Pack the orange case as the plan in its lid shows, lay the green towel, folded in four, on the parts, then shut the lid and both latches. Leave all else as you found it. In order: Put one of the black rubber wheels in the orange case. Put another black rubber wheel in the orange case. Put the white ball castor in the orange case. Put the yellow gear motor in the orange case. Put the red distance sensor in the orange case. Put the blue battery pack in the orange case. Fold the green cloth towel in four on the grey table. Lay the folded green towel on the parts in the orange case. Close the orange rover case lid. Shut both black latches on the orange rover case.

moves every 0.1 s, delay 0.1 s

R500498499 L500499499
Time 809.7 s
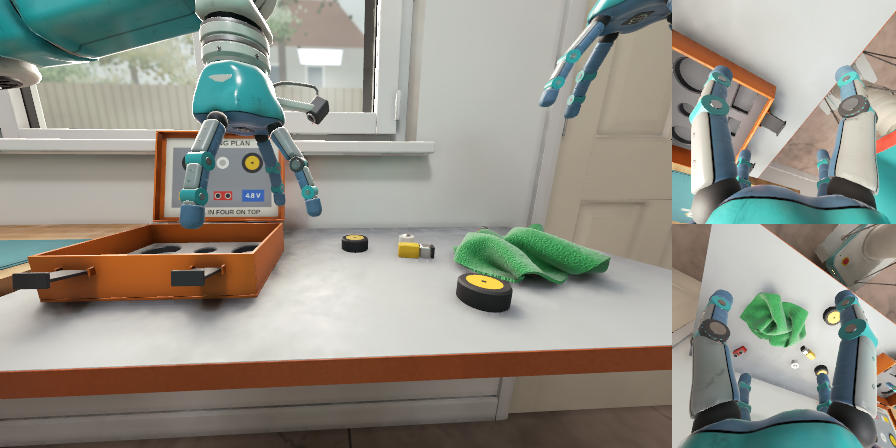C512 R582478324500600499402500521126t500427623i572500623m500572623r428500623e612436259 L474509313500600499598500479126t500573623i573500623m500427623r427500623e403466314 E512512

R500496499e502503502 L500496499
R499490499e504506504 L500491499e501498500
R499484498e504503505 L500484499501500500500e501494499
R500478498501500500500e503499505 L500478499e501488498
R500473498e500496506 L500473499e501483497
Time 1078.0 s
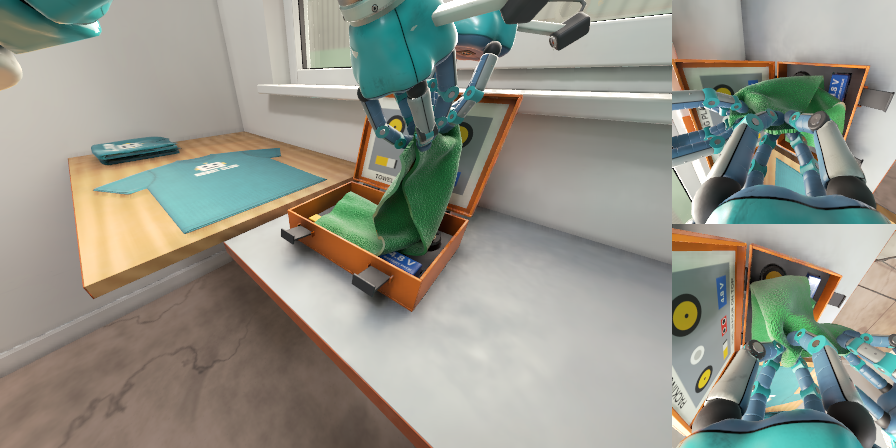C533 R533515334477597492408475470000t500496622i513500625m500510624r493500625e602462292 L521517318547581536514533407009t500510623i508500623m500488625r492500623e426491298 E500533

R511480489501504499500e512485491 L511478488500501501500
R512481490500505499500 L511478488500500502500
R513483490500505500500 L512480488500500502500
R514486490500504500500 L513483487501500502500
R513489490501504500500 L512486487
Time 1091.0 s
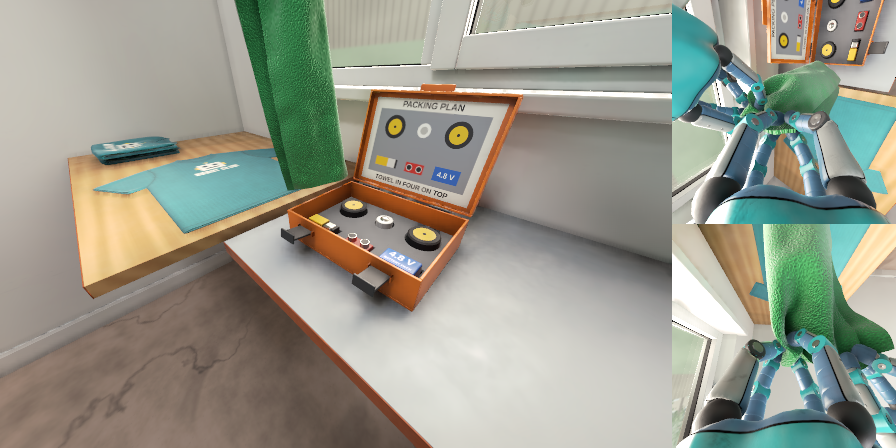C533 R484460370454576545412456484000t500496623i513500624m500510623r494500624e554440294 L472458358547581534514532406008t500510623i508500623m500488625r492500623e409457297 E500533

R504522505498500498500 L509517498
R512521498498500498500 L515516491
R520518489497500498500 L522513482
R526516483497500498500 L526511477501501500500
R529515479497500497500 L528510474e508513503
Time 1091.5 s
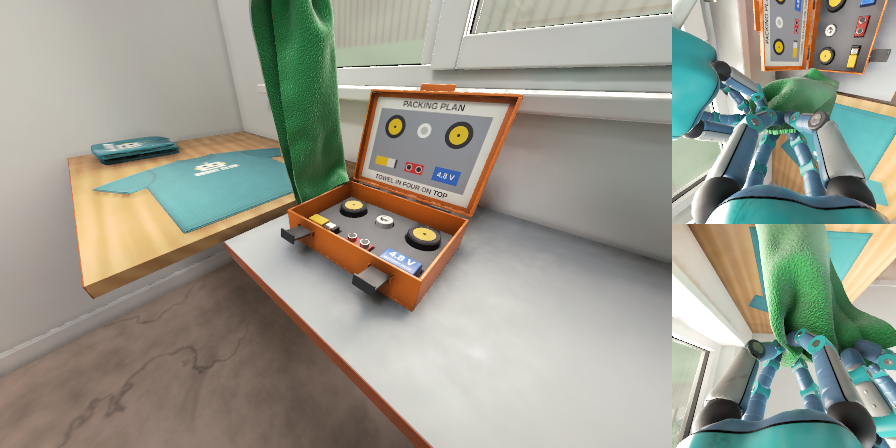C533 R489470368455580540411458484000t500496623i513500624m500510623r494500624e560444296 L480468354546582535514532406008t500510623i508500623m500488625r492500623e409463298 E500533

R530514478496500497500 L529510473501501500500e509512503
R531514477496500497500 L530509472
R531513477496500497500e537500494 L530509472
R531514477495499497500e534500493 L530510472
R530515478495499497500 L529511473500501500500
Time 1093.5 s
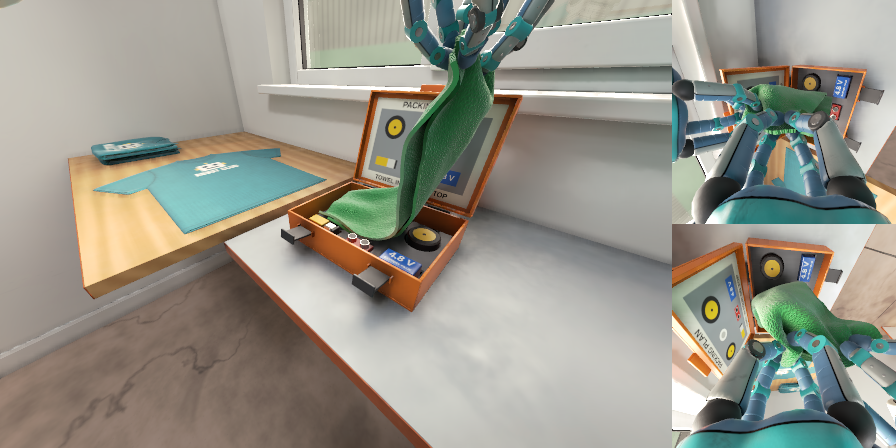C533 R537501328468594510406470486000t500496623i513500625m500509623r494500624e614452283 L526498315543583536513534407008t500510623i508500623m500488625r492500623e436478300 E500533

R512511490498500498500 L512508488500500500500
R508506494 L508504492
hold
hold
hold
hold
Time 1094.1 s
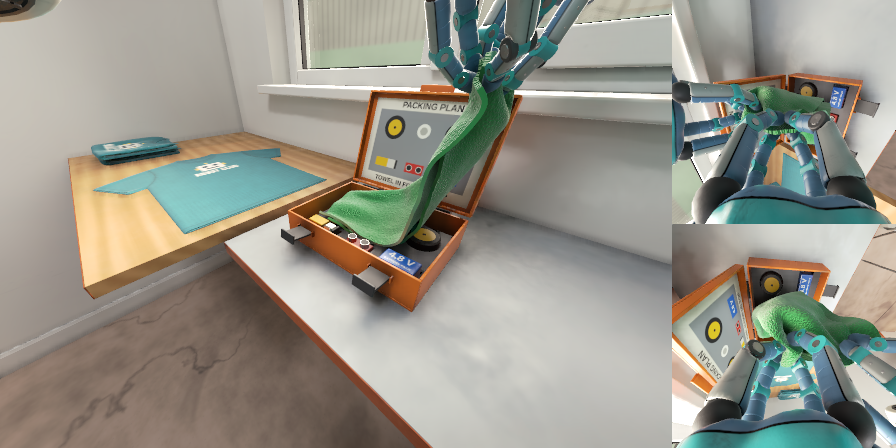C533 R541504325470595507405471486000t500496622i513500625m500509623r494500624e617454280 L530502312542583536514534407008t500510623i508500623m500488625r492500623e440480300 E500533

R501500500
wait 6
R495495505499500500500 L495492502
R489489509498500501500 L489485507500501500500
R482484513497500502500 L483479512
R480481516496500502500 L480475515499501500500
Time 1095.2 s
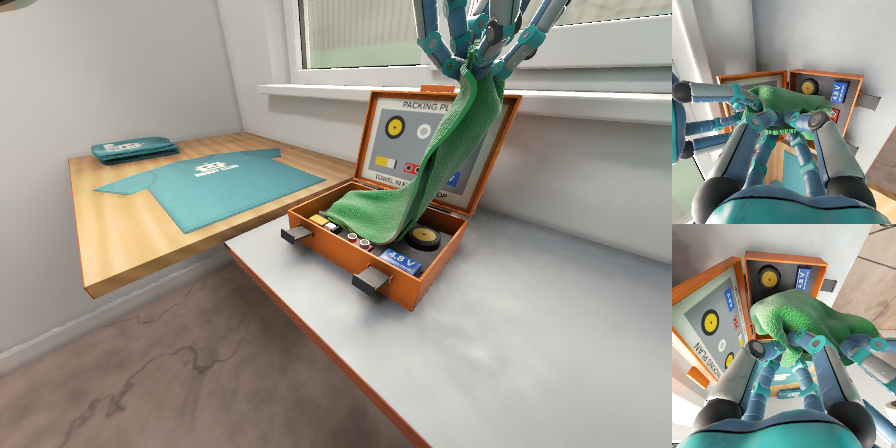C533 R538501327468595505406469486000t500496622i513500625m500509623r494500624e615453282 L527499314542583536513534407008t500510623i508500623m500488625r492500623e438479300 E500533

R478479517496500502500 L478473516e483489502
R478478517496500502500 L478473515499501501500e485491501
R478479517495500503500 L479474514499501501500e487489501
R479481516495499503500 L479475515499501500500
R480484514495499503500e471496512 L480477514499501500500
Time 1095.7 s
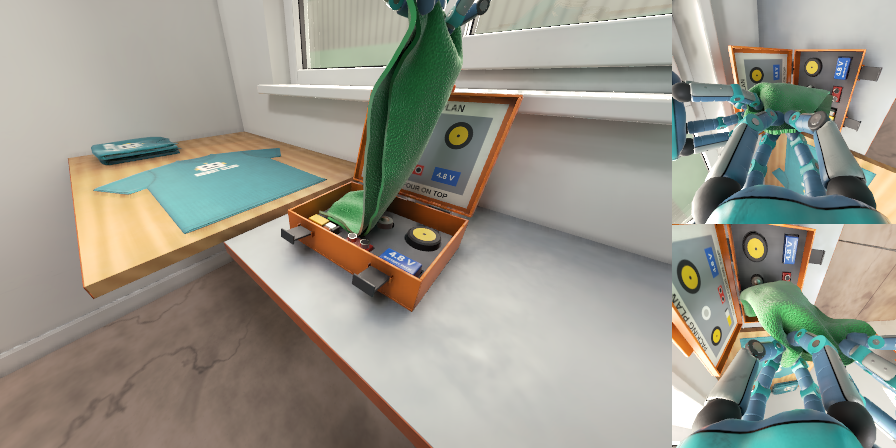C533 R526490336464593496408463488000t500496622i513500625m500510623r493500624e601451290 L515486323541585534512531406008t500510623i508500623m500488625r492500623e430472301 E500533

R480484513495500503500 L481478512499501500500
R481485513495500503500 L482480511499501501500
R481485513495500502500 L481481511
R482485511496500502500 L481481510499501500500
R483487507496500502500 L482483507
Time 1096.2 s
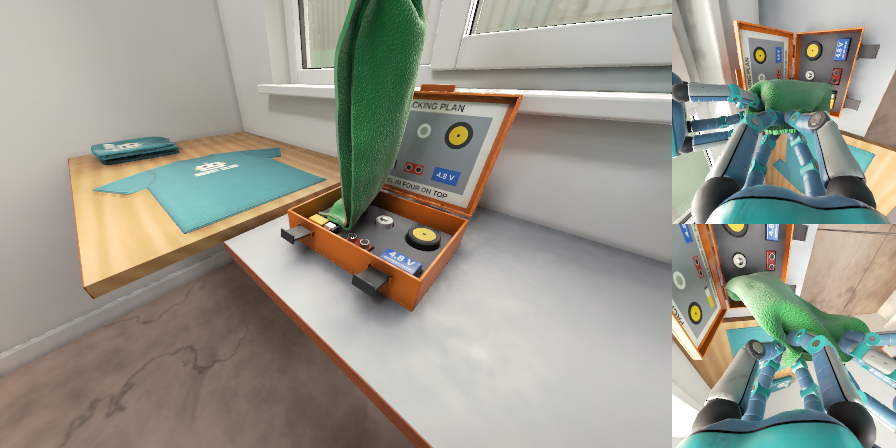C533 R516482343459590487410458490000t500496622i513500625m500510623r493500624e585449296 L505477330540586531511529405008t500510623i508500623m500488625r492500623e423467300 E500533

R486491501497500502500 L487488500
R490496497498500501500 L490493496500500500500
R495498497499500501500 L495496495
L498497497
hold
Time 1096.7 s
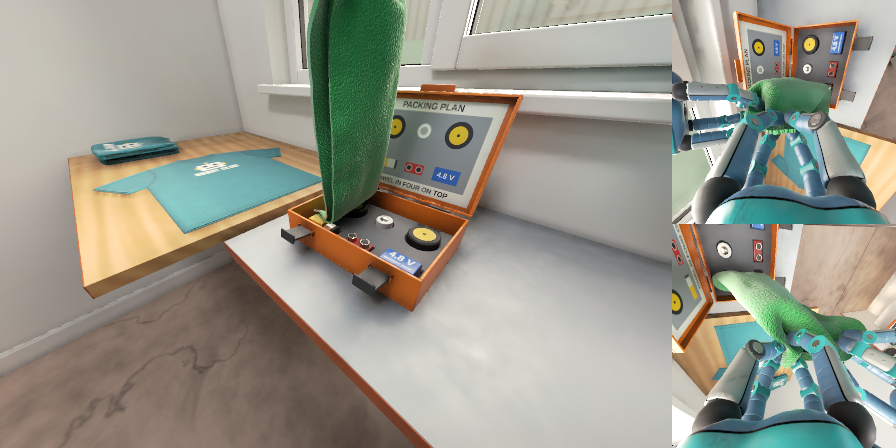C533 R510479343456588483411455491000t500496622i513500625m500510623r493500624e577449297 L499474330540587530511528405008t500510623i508500623m500488625r492500623e419465300 E500533

hold
hold
hold
hold
hold
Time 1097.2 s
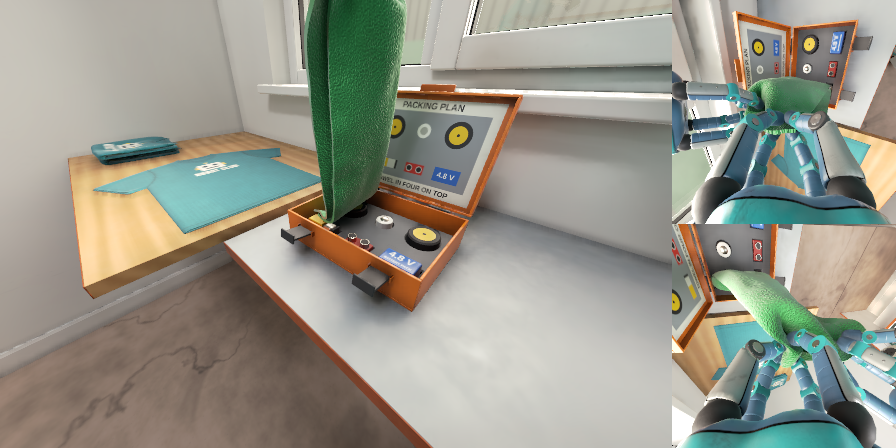C533 R510479343456588483411454491000t500496622i513500625m500510623r493500624e577449297 L499474330540587530511528405008t500510623i508500623m500488625r492500623e419465300 E500533

hold
hold
hold
hold
hold
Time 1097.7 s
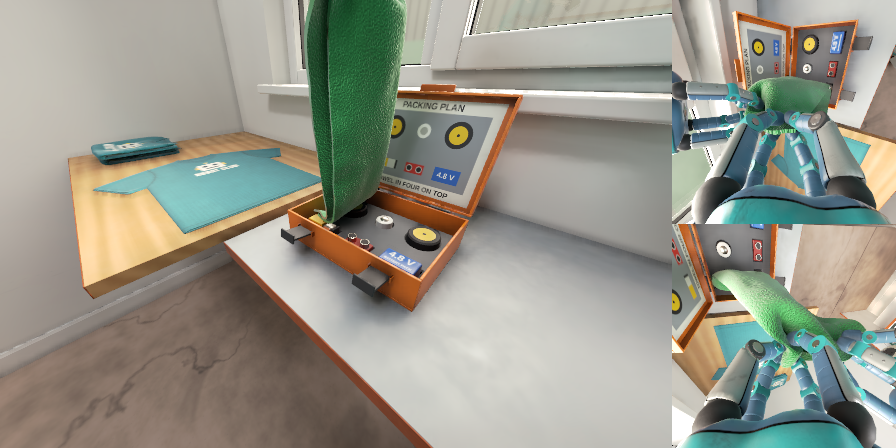C533 R510479343456588483411454491000t500496622i513500625m500510623r493500624e577449297 L499474330540587530511528405008t500510623i508500623m500488625r492500623e419465300 E500533

hold
hold
hold
hold
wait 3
R503505495 L504503494500501500500
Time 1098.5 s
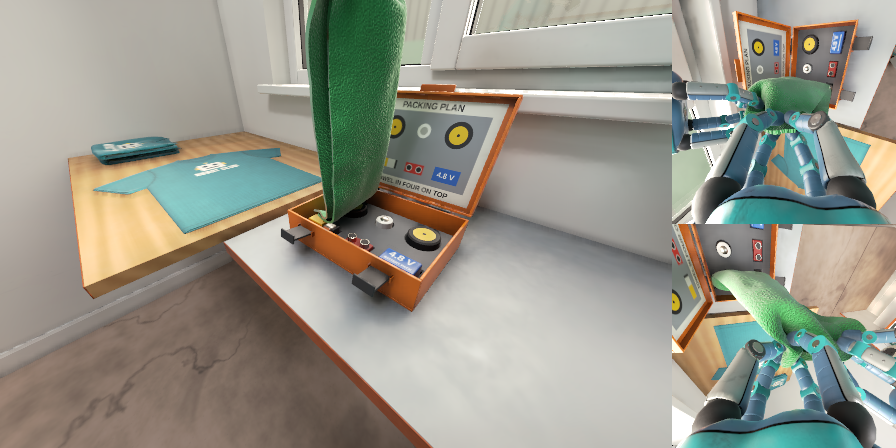C533 R510479343456588483411454491000t500496622i513500625m500510623r493500624e577449297 L499474330540587530511528405008t500510623i508500623m500488625r492500623e419465300 E500533

R507511490 L508509488
R511515486500501499500 L511513484
R512517484 L512515483
R513518484e525504495 L513516482499500499500
R515518484500500499500e525506494 L515517482
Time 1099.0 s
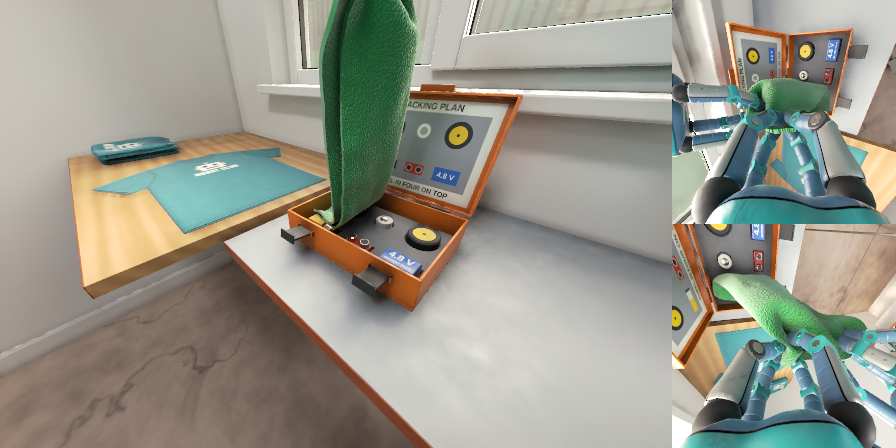C533 R514485338457589483411455491000t500496622i513500625m500510623r493500624e586452296 L503480325540587530510528405008t500510623i508500623m500488625r492500623e420469300 E500533

R516518484e525508493 L516517482
R517519484 L517517482
R518520484500501499500 L517518482e514515500
R518520485 L518518482499501499500e513514500
R516520486500500499500 L517518484e513513499
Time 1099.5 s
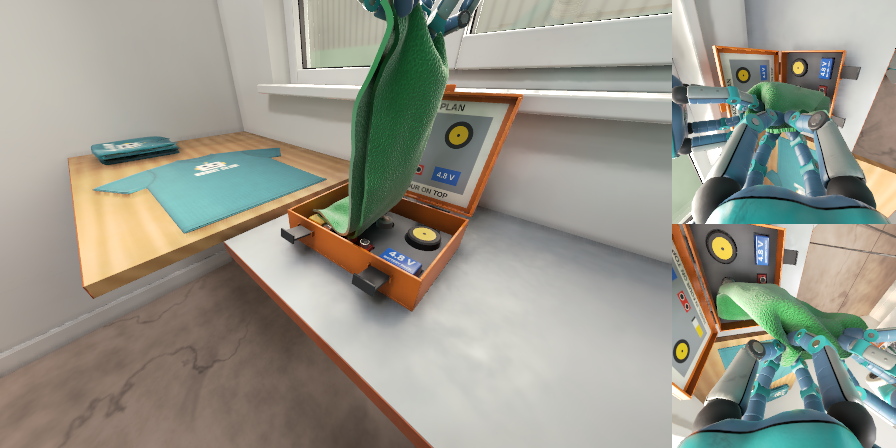C533 R522495330458589484411456491000t500496622i513500625m500510623r493500624e600455292 L512490316540587529511527404008t500510623i508500623m500488625r492500623e426475301 E500533

R515520488500500498500 L515518486e511511499
R515520489 L514518487
R514520490 L514519487
R512517492 L512516489
R509514493 L509512491
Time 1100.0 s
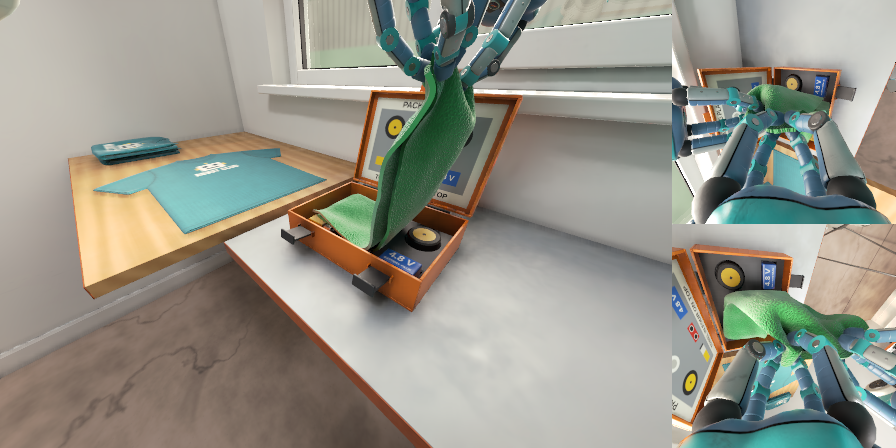C533 R530506323459590484410457490000t500496622i513500625m500510623r493500624e609460288 L520501310541587528511526404008t500510623i508500623m500488625r492500623e431481300 E500533

R506508496 L505506494
hold
R501500500500501499500
R500500500
hold
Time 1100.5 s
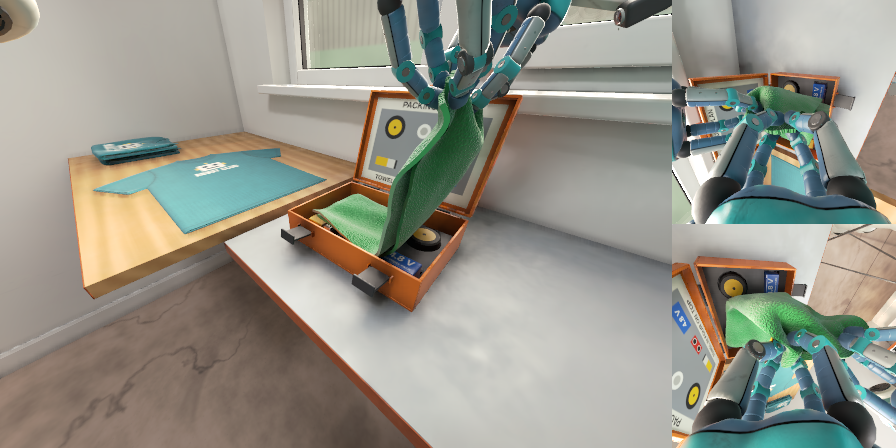C533 R532509321459590484410457490000t500496622i513500625m500510623r493500624e612461286 L522505308541587528511526404008t500510623i508500623m500488625r492500623e433483300 E500533

hold
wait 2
R501499501 L500497499
R500493504 L500491502499501499500
R500486508501501498500 L500484506
R500482511502501497500 L500479510
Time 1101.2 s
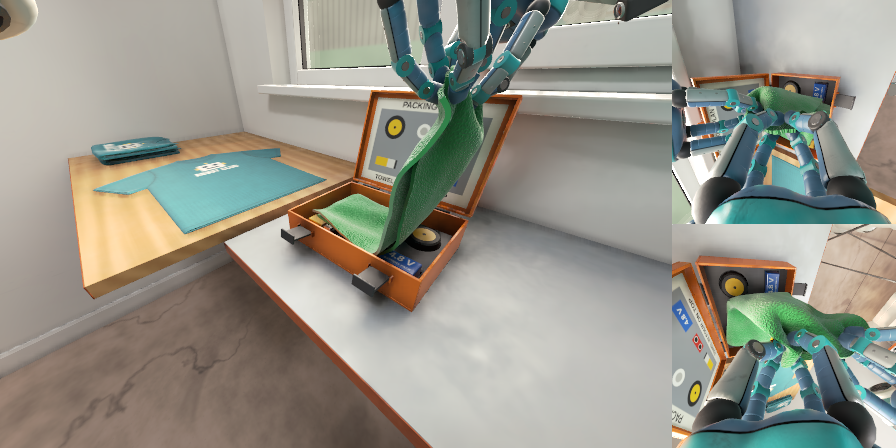C533 R532508323460590484410458491000t500496622i513500625m500510623r493500624e611461286 L522503309542587527510525404008t500510623i508500623m500488625r492500623e433483300 E500533

R501482511502501497500 L501480510500500499500
R507489508502501497500 L507487507499500498500
R513499505503501497500 L512497503499501498500
R514510500503501497500e507498495 L513508499r536500467
R511517496502501497500 L511515495499501499500
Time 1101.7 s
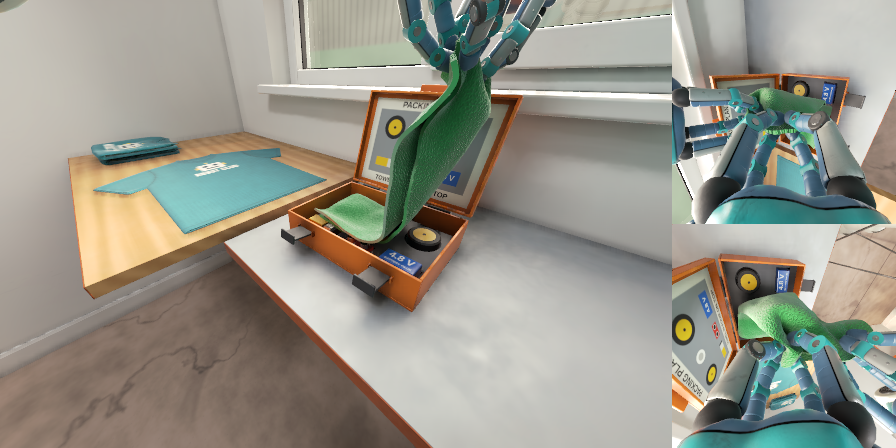C533 R536503327464593488408463489000t500496622i513500625m500509623r493500624e610458287 L526499313544586526510524403008t500510623i508500623m500488625r492500623e435479300 E500533

R508518495502501497500 L507516494
R505516496 L504513494
R503510497 L502507495500500499500
hold
R501500500501500499500
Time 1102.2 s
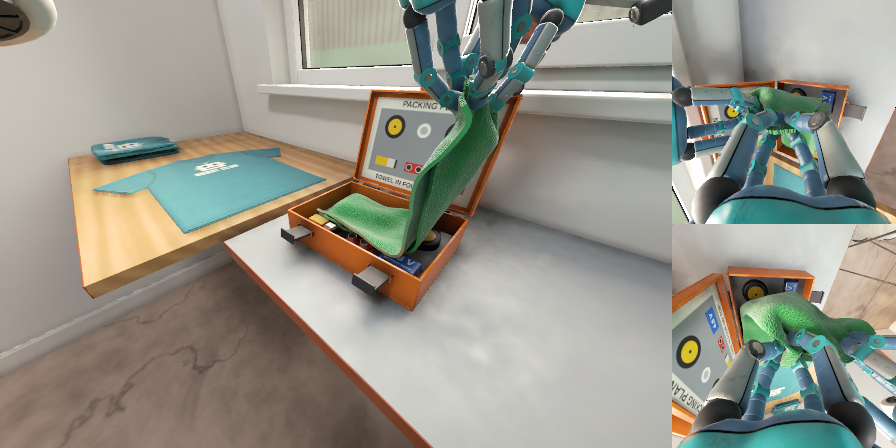C533 R538510325466594490407465489000t500496622i513500625m500509623r493500624e613459285 L528506311545586525511522403008t500510623i508500623m500488625r492500623e437483300 E500533

hold
hold
hold
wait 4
R496507505500501499500 L496505503499501499500
R490515510501501498500 L490514508498500499500e488515498
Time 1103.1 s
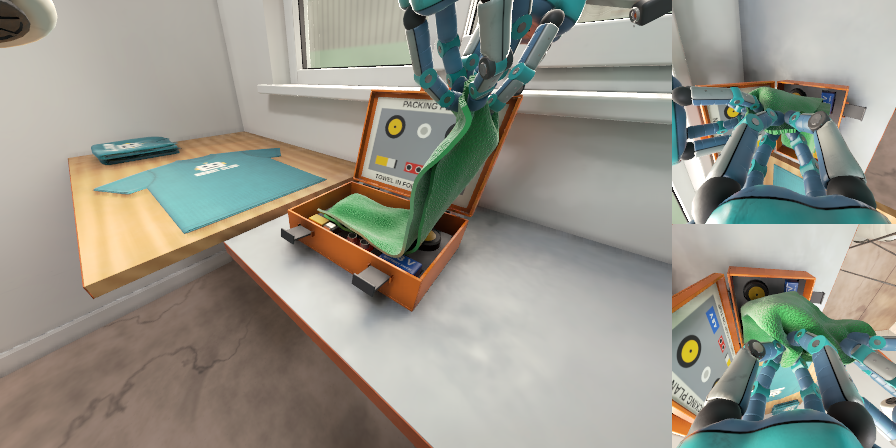C533 R539510325467594490407466488000t500496622i513500625m500509623r493500624e613459285 L528506311545586525511522403008t500510623i508500623m500488625r492500623e437483300 E500533

R486522514502501498500 L485520513496500499500e484520497
R484524516502501498500 L483522516496500499500
R484524517502501498500 L483524518495499499500
R483523518503501497500 L482524518495499499500
R484523518504501497500 L482524519494500498500
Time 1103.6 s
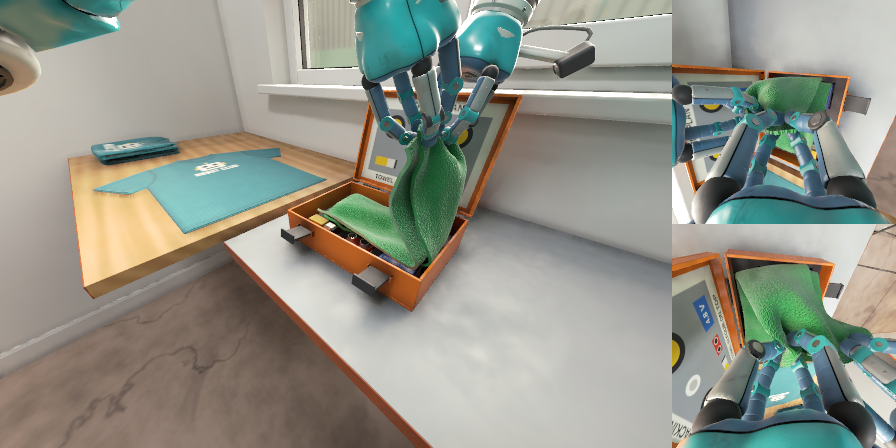C533 R531521332469595492406469488000t500496622i513500625m500509623r493500624e604464291 L521517319546587519511515402008t500510623i508500623m500488625r492500623e429492298 E500533

R484523518503501498500 L482524519494500498500
R484522518503501498500 L481524519493499498500
R483521517503501497500 L482524519493499499500
R483521517504501497500 L481525520494499499500
R483521516504501497500r536500464e472509508 L481525519494499499500
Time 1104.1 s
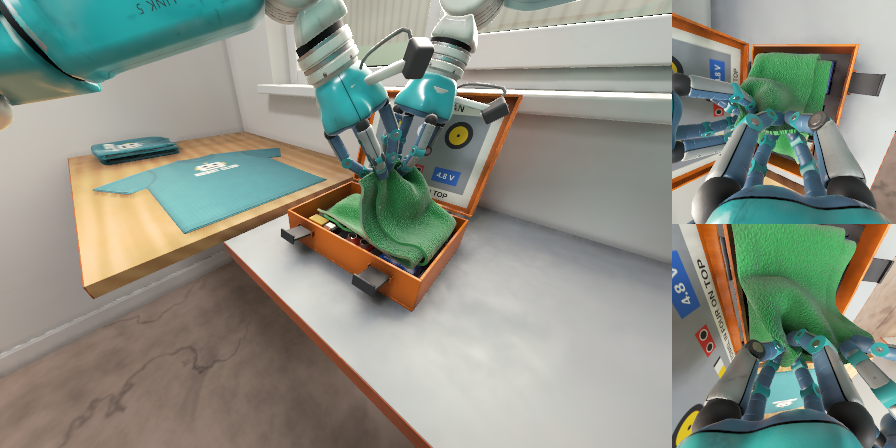C533 R523534342474596497404474488000t500496622i513500625m500509623r494500624e592471297 L512531329548587509513503401008t500510623i508500623m500488625r492500623e422499296 E500533

R484521516504501497500e471509507 L481525519494499498500
R483520516503500498500 L482524518494499498500
R484520515503500498500 L482524518495499499500
R484520515 L483524518495499499500
R487515513502501499500 L485520515496499499500
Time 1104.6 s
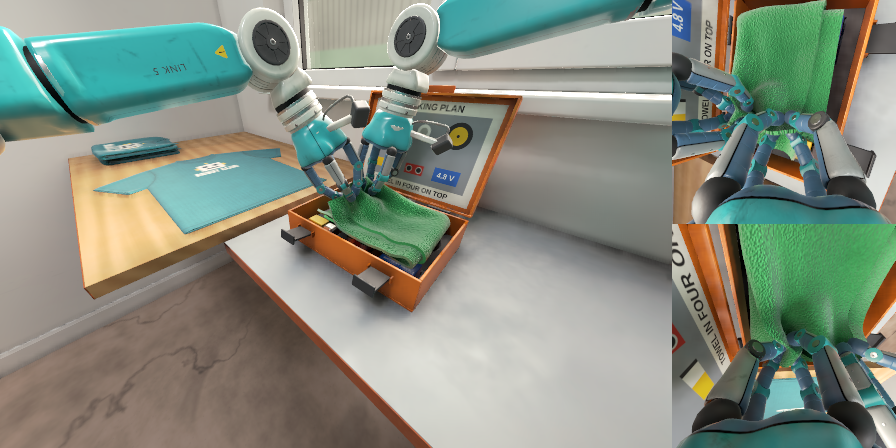C533 R514547351478598503403479487000t500496622i513500625m500509623r494500624e576478300 L502546339550587500514492401009t500510623i508500623m500488625r492500623e419504293 E500533

R490510509502501499500 L488515511497499500500
R495505504 L494508505
R498501500501500499500 L498501501
hold
hold
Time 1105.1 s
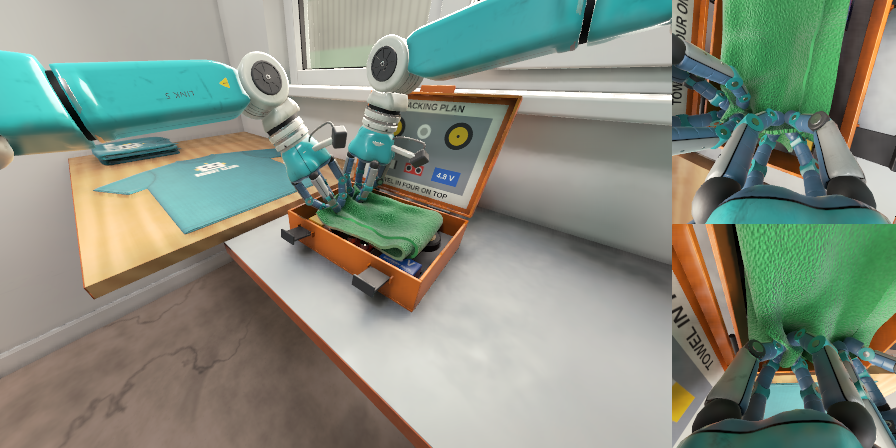C533 R510552355480598505403481487000t500496622i513500625m500509623r494500624e567482300 L497553344551586497515487402009t500510623i508500623m500488625r492500623e420506293 E500533

hold
R499499500t500521483i463500470m500467472r532500470 Lt500477483i469500473m500537470r532500473
R499499501t500501494i483500487m500487489r511500488 L499498500t500495494i489500490m500516488r511500490
R499498501t500478500i511500497m500515499r482500498 L499497501t500517499i517500499m500488497r483500499
R498498501t500474501i521500499m500525500r472500500 L499497501t500525500i527500500m500477498r473500500
Rt500468502i524500500m500528501r469500501 L499497500t500526501i530500501m500475499r471500501
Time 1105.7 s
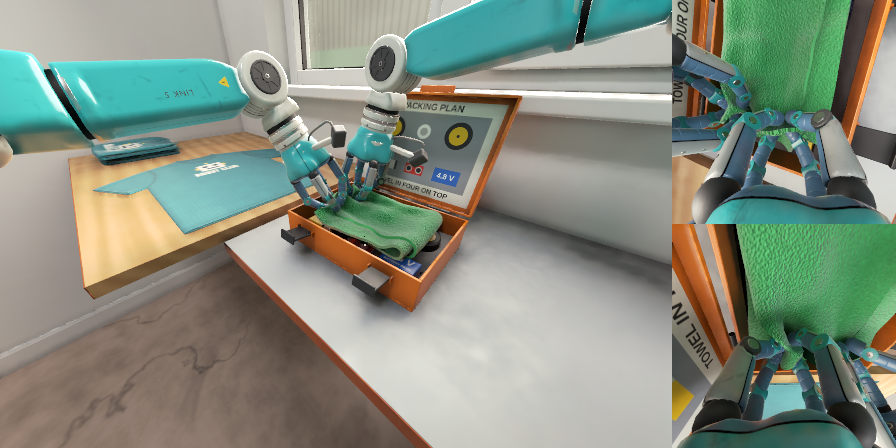C533 R509552356480598505403481487007t500492620i515500623m500512621r491500621e566482300 L496553344551586497515488402014t500513622i510500621m500486623r489500621e420505293 E500533

R499499500t500483501i517500501m500518501r481500501 L499497500t500514501i520500501m500482501r481500501
R499498500t500493500i507500500m500507500r493500500 L499496500t500503500i507500500m500493500r493500500
R499498500t500500501i501500500 Lm500499500
R499498501t500503500i495500500m500495500r505500500 L498497500m500501500r499500501
R499498501t500507499i488500498m500489498r511500498 Li499500500
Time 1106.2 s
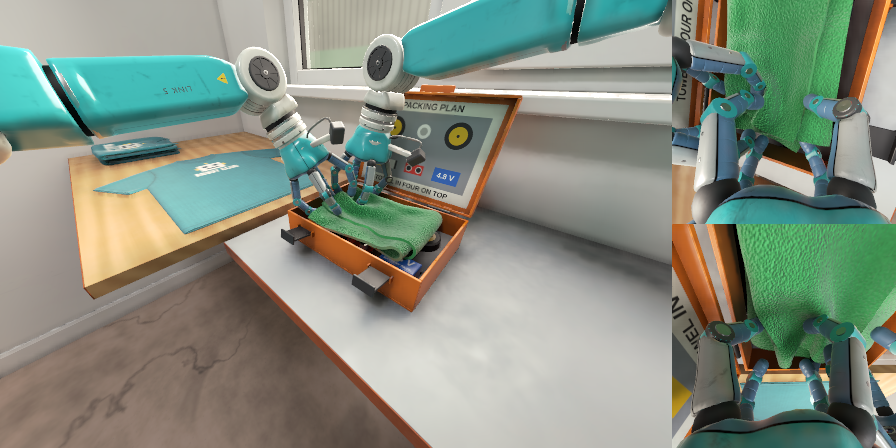C533 R509552356480598505403481487059t500463623i536500623m500536623r464500623e565482300 L496552344551586497515487402059t500536623i537500623m500464623r464500623e420505293 E500533

R498498500t500511497i483500496m500484496r516500496 L499497499r500500501
Rt500508498i488500497m500489497r511500497 L499497499r501500500
R499498500i495500499m500495499r505500499 L498497500
R499498501t500501501i500500501m500500501r500500501 L498497500
Rt500500501i502500502m500502502r498500502
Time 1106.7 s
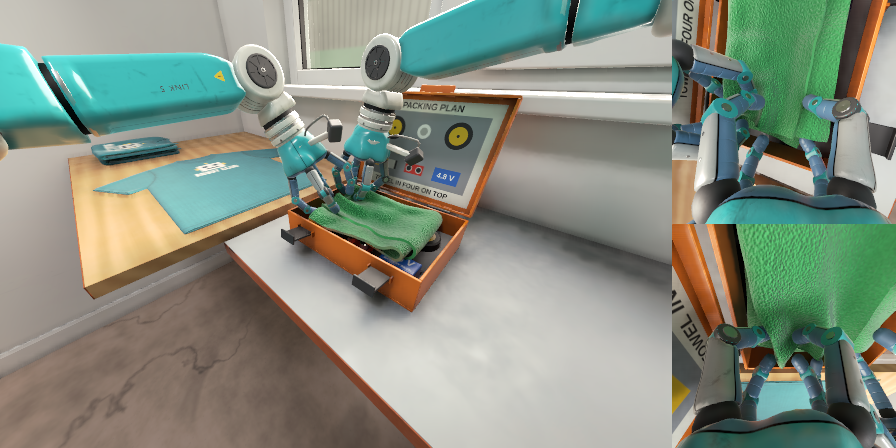C533 R508552357480598505403481487035t500474621i521500620m500522620r478500620e564483300 L495551345551586497515487402058t500536623i536500623m500464623r464500623e419504293 E500533

R498499500t500499501i502500502m500503502r498500502 L499497499
L499497499
R498497501m500501501r499500501 L498496499
R498490501t500500501 L496490499
R497483500i501500500 L493483499e494498500
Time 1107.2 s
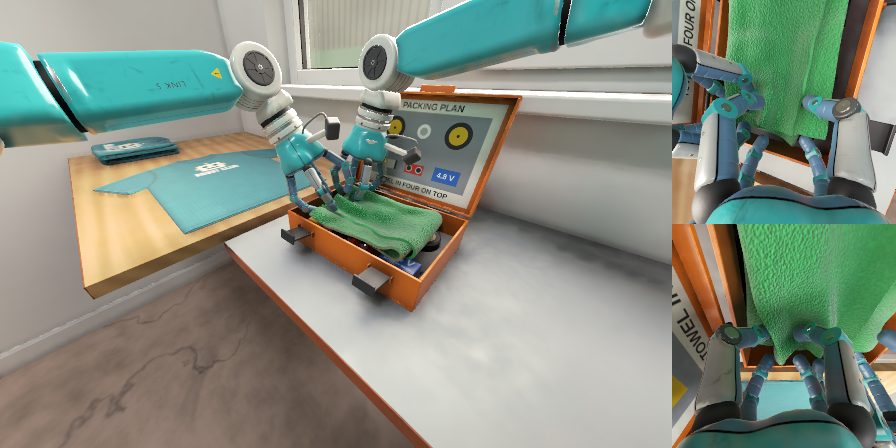C533 R507552358480598505403481487038t500473622i523500622m500525622r476500622e562483300 L494550345551586497515487402058t500536623i536500623m500464623r464500623e419504293 E500533

R496475500 L490477499
R496469500t500492501i511500501m500510501r490500501 L488473499
R497467498i511500501 L486470500
R499469497t500493500r491500500 L484473499
R500474497i505500500e504483501 L486478499
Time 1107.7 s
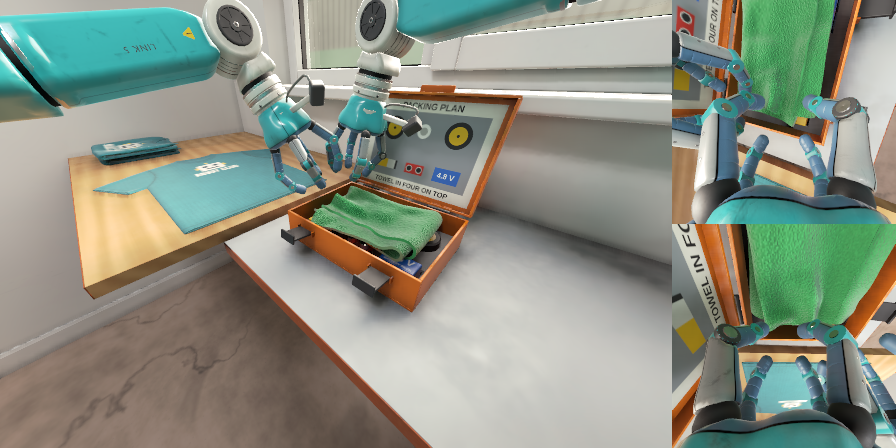C533 R505539358480598506403481487050t500468624i530500623m500531623r469500623e563476300 L489538345551586497515488402058t500536623i536500623m500464623r464500623e413500294 E500533

R500481498 L490484499
R500489499 L495491499
hold
hold
hold
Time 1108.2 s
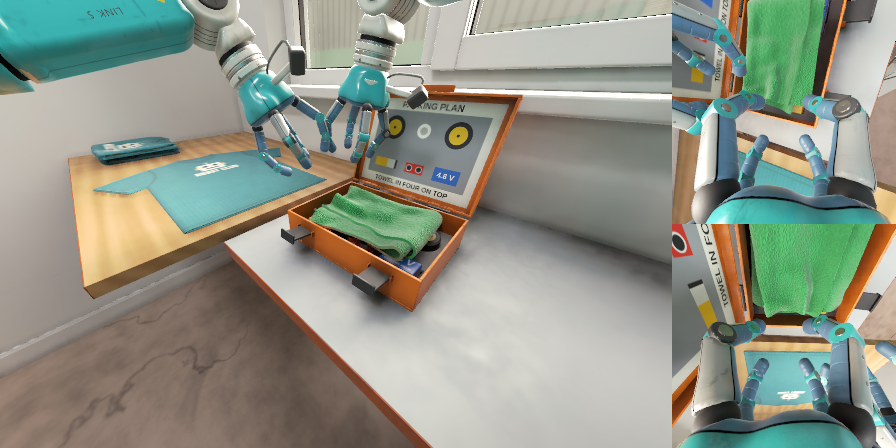C533 R505531358480598505403481487056t500465623i535500623m500535623r465500623e564470301 L484531345551586497515487402058t500536623i536500623m500464623r464500623e409497294 E500533

hold
R505492498499508499500t500501500i498500500m500498500r501500500 L498498499497495500500t500495500i496500500m500504500r505500500
R510484498499517497500t500509498i488500497m500487497r512500498 L496498498493488501500
R516474498500528495500t500503500i497500500m500496500r503500500 L494499497489481501500i496500500m500504500
R521467497500537494500t500507498i490500497m500490497r510500497 L492499496486475501500t500495499i492500499m500508499r509500498
R525462497501543494500t500499501i502500501m500503501r498500501e513468496 L490499496484470501500t500499500i498500500m500501500r501500500
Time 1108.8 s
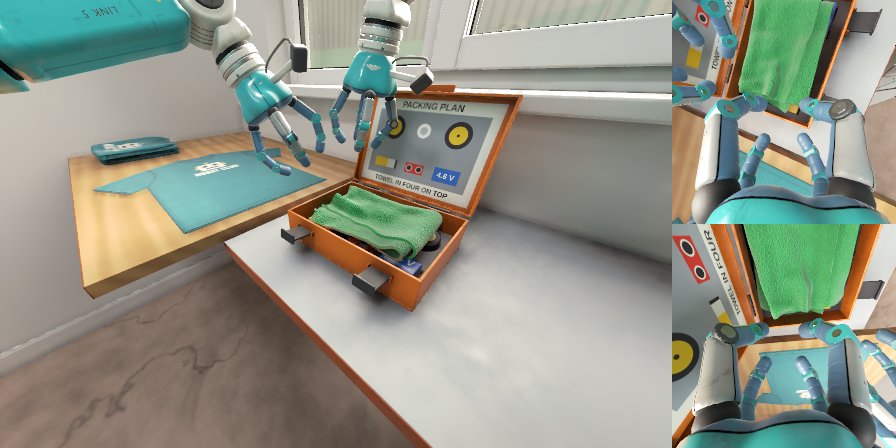C533 R509525357486599509402485511044t500470622i529500622m500528622r471500622e567466300 L483532344550586497531478407050t500531623i532500623m500468623r469500623e408497294 E500533

R526462496503545494500e509465495 L489499496483468502500t500501500
R526461496505546495500 L487499495482466502500m500498501
R526461497507546496500 L485499494481466501500
R526461497509545497500 L483499494482466501500
R526464498511543498500 L483500494482466501500
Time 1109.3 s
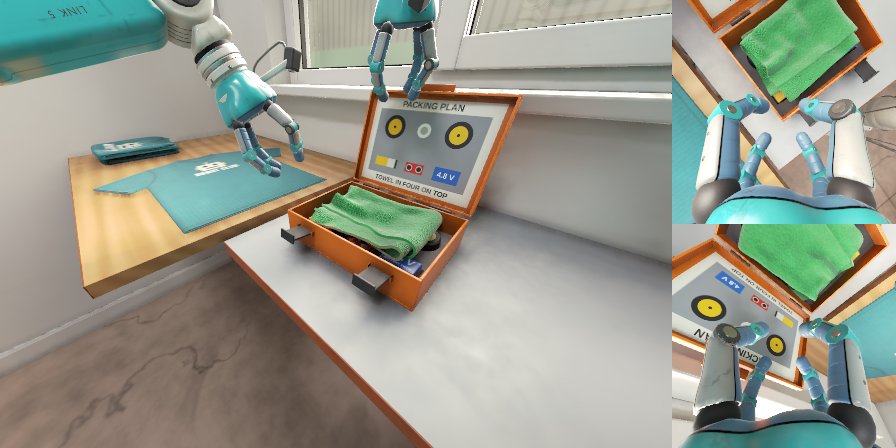C533 R524505357508598519440490579047t500470623i530500623m500530623r470500623e573449297 L476532342549587498576457452048t500531623i530500623m500469623r470500623e402498291 E500533

R528472505511537498500 L482500493482466501500
R530485514508527499500e503491497 L483500492482466500500e487507491
R529503521505515500500 L484501493482466500500
R523517521502505500500 L487501493482466500500
R511527510 L492500494482466500500
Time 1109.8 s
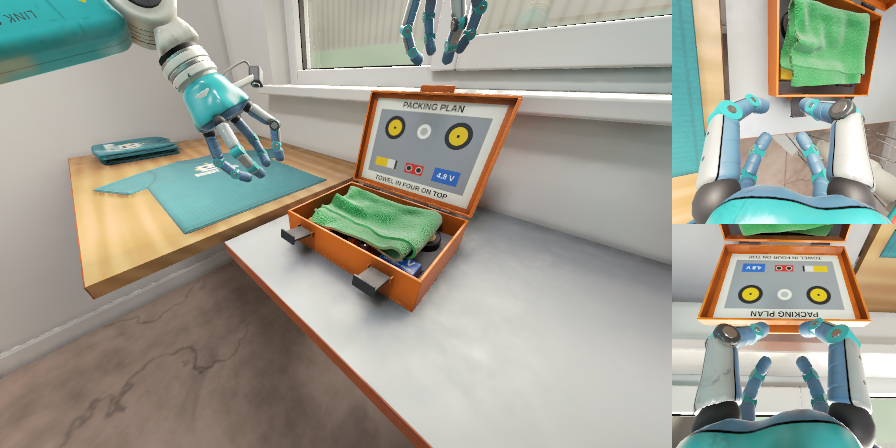C533 R539495362523594525492476597047t500469623i530500623m500530623r469500623e576442295 L467533339548588500586453521048t500531623i530500623m500469623r470500623e395501287 E500533

R499530499 L495500495482466500500
R495526494 L495500495482465500500
R494518493 L496501494483465500500
R491507489 L497501494483466500500
R485498482 L497501495483466499500
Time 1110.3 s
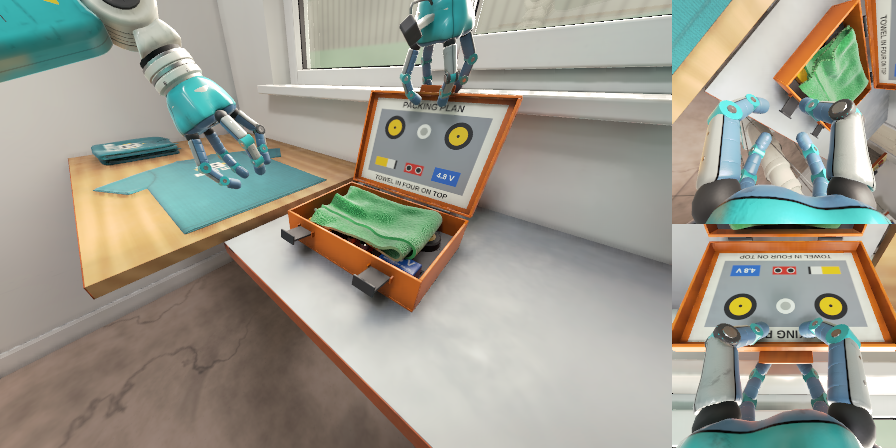C533 R541509363524594525493476597047t500469623i530500623m500530623r469500623e577450297 L463534337547588502551471581048t500531623i530500623m500469623r470500623e391503284 E500533

R476493473e495488497 L497501495483466499500e498508495
R468493465e491486497 L497501494483465499500
R465498461e489490498 L498501493483465499500
R465505461e485495500 L498501494483465498500
R466513462500500500500 L498502495483465498500
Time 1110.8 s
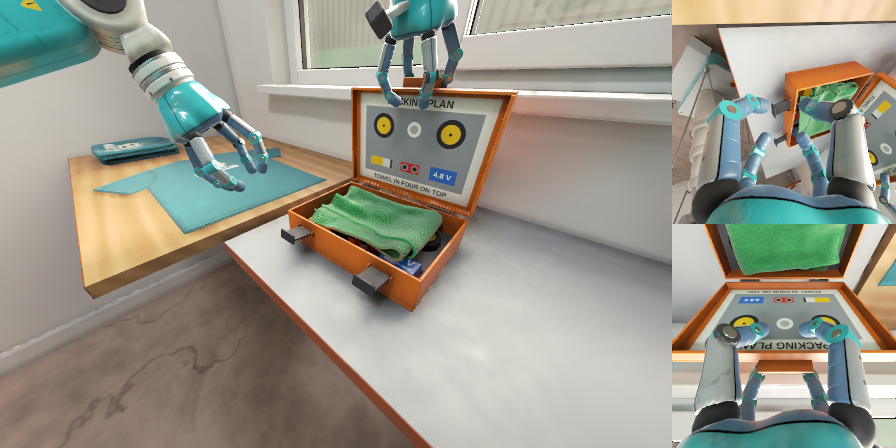C533 R527508349524594526492476597048t500469623i530500623m500531623r469500623e575444296 L462535334546589504490501600048t500531623i530500623m500469623r470500623e389506282 E500533

R468519464501500499500 L498502495483465498500
R470525466501500499500 L499502494484466498500
R471529468502500498500 L500502493484466498500
R474534471503500498500 L500501494483465498500
R477537475503500498500e470518502 L500501494483465498500
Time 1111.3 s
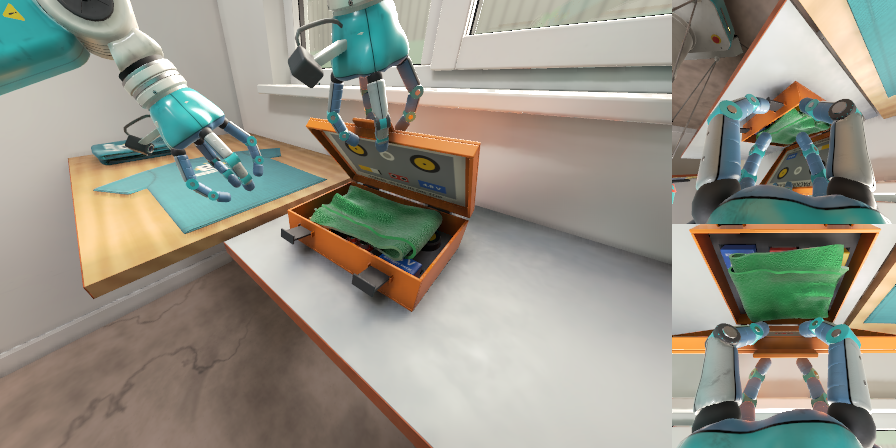C533 R510520330526593527492474596048t500469623i531500623m500531623r469500623e563447297 L461537331546589507434529569048t500531623i530500623m500469623r470500623e388509279 E500533

R484537481502500498500e474518501 L501502494484465498500
R489534487502500498500 L501502493485466497500
R493529492 L502503492486469497500
R495525494 L505505490487473498500
R497523496 L509506488490479498500e507514495
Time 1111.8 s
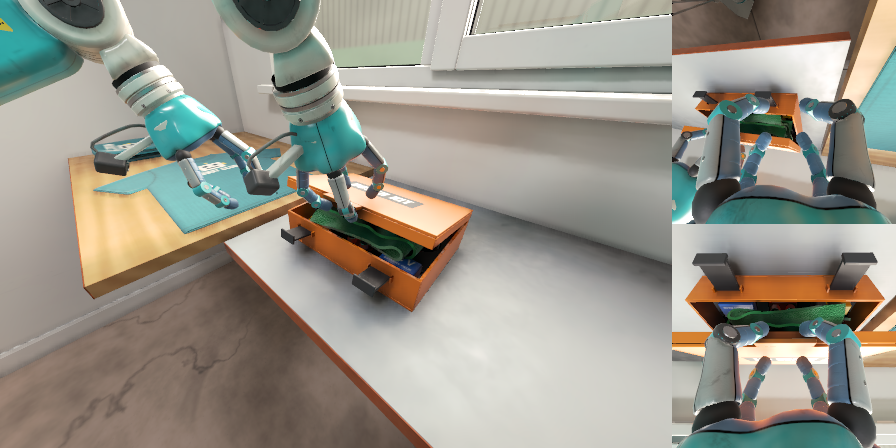C533 R502539321529590531491470595048t500469623i531500623m500531623r469500623e551457298 L461539328544589509410544506048t500531623i530500623m500469623r470500623e389514276 E500533

R497521495 L512507487494485499500
R493513489 L513506488497492500500
R489504481500500501500 L514505489
R495497471503502506500 L513504491
R503494463507504512500e514487502 L511503492
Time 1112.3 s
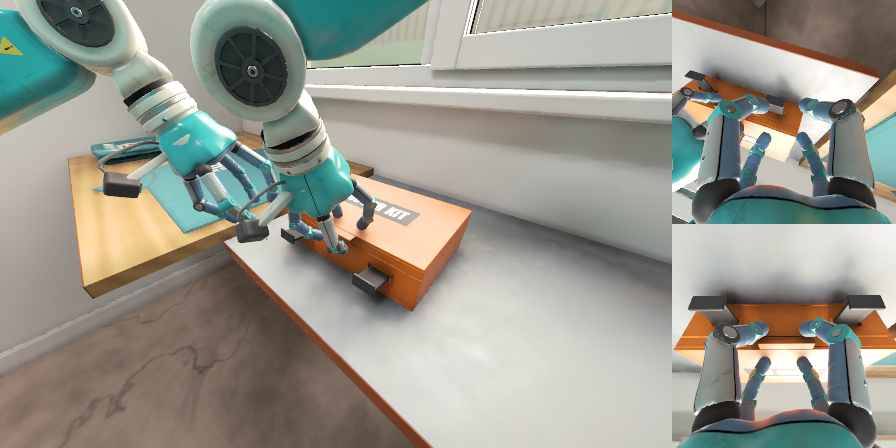C533 R498548316529590531491470595049t500469623i531500623m500531623r469500623e546463298 L467542322543590510413544480048t500531623i530500623m500469623r470500623e392519274 E500533

R510492459508505516500e517485502 L510502493
R511492459508505516500e516489502 L507501494
R508493466506505513500e510494501 L505501496
R506495475504504509500 L504501497
R503497487
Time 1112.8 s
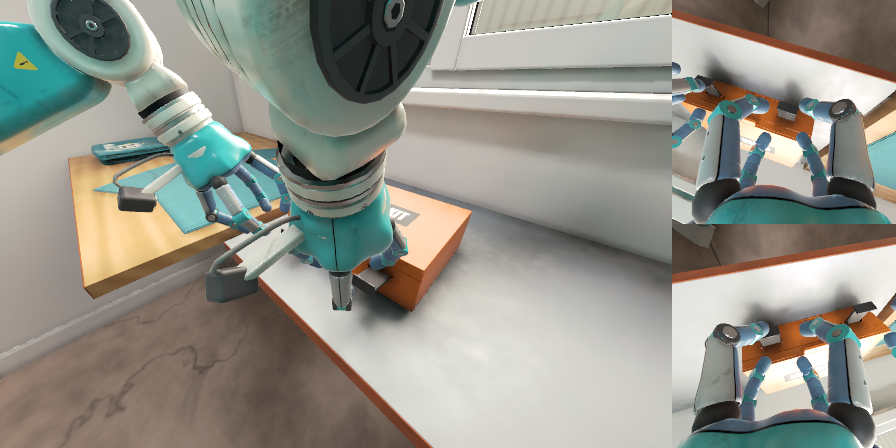C533 R501545296509590542508458590048t500469623i531500623m500531623r469500623e553458299 L472544319543590510413544480048t500531623i530500623m500469623r470500623e394521274 E500533

R501498495
R500499499500500500500
hold
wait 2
Lt500497501i500500501m500501501r500500501
R500498499 Lt500485502i496500503m500500504r503500504
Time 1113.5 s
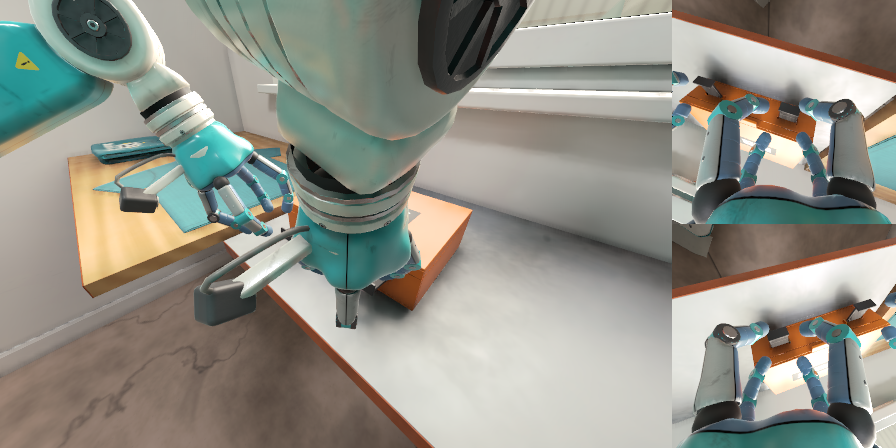C533 R502544293506590543511456589048t500469623i531500623m500531623r469500623e554457299 L473544319543590510413544480048t500531623i530500623m500469623r470500623e395521274 E500533

Lt500467499i497500507m500508506r508500506
Lt500454490i490500506m500512506r512500506
Lt500462486i490500504m500513503r511500503
Lt500476487
Li495500500
